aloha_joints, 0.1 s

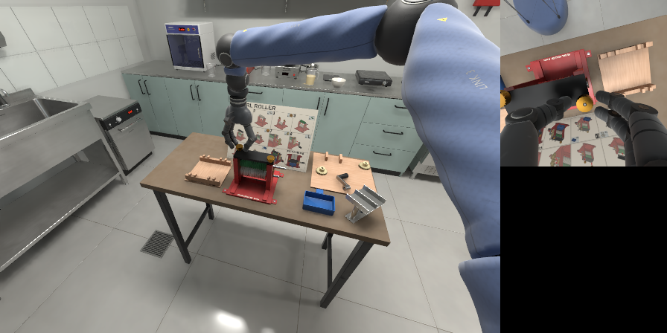R joints 111 9 -110 80 -77 23 102, 845 70 191, 0 1 -100, 52 86 0, 39, tips 0 -32 176, 15 30 178, -15 31 178. Torso joints 683. Base. Head 2 39. Camera 144 0 649, 77 3 -63, 4 -100 0
[1.936, 0.154, -1.913, 1.403, -1.347, 0.398, 1.778, 0.26, 0.000, -0.032, 0.176, 0.015, 0.030, 0.178, -0.015, 0.031, 0.178, 0.683, 0.000, 0.000, 0.000, 0.036, 0.680]

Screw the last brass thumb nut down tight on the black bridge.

[1.966, 0.143, -1.963, 1.413, -1.302, 0.425, 1.378, 0.26, 0.000, -0.032, 0.176, 0.015, 0.030, 0.178, -0.015, 0.031, 0.178, 0.683, 0.000, 0.000, 0.000, 0.035, 0.680]
